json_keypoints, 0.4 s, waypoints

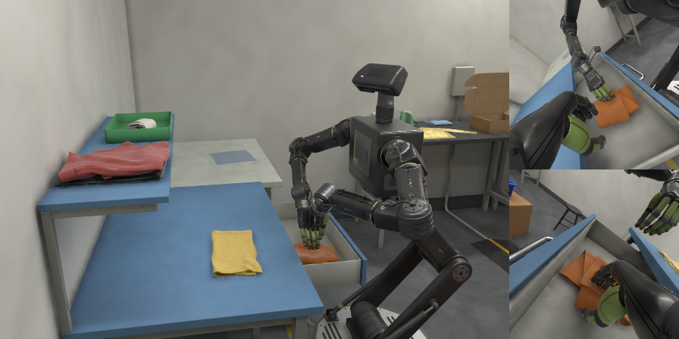R 262 -43 715, -6 18 -98, 2 98 18, 53, tips 14 13 125, 21 81 125, 4 81 125, -13 82 122, -28 83 109. L 303 150 865, 0 -9 -100, 0 100 -9, 41, tips 15 -19 124, 21 -75 126, 4 -75 126, -13 -76 121, -27 -77 110. Base. Camera 725 1529 1574, -13 -94 -31, -99 15 -1
{"right": {"points": [269.3, -64.5, 832.7, 261.2, -78.7, 708.3, 262.6, -6.6, 721.6], "thumb": [14.5, 12.8, 124.7], "index": [21.2, 81.1, 125.4], "middle": [4.1, 81.3, 125.0], "ring": [-12.7, 81.5, 121.5], "little": [-27.6, 83.4, 109.1]}, "left": {"points": [302.6, 160.7, 985.0, 303.2, 180.4, 862.7, 303.2, 119.5, 868.2], "thumb": [14.8, -19.0, 124.4], "index": [21.1, -74.8, 125.9], "middle": [3.8, -75.4, 125.5], "ring": [-12.9, -75.7, 121.3], "little": [-27.4, -77.3, 109.5]}, "base": [0.0, 0.0, 0.000]}

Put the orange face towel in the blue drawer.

{"right": {"points": [268.4, -66.4, 831.0, 261.3, -69.5, 707.6, 262.4, -11.2, 720.5], "thumb": [16.0, 27.8, 122.7], "index": [21.2, 74.3, 124.9], "middle": [4.1, 78.0, 124.9], "ring": [-12.7, 75.8, 121.5], "little": [-27.6, 78.1, 109.1]}, "left": {"points": [302.6, 160.7, 985.0, 303.2, 180.5, 862.8, 303.2, 119.4, 868.3], "thumb": [14.9, -18.8, 124.5], "index": [21.1, -74.9, 125.9], "middle": [3.8, -75.5, 125.5], "ring": [-12.9, -75.8, 121.3], "little": [-27.3, -77.5, 109.5]}, "base": [0.6, 0.0, 0.000]}
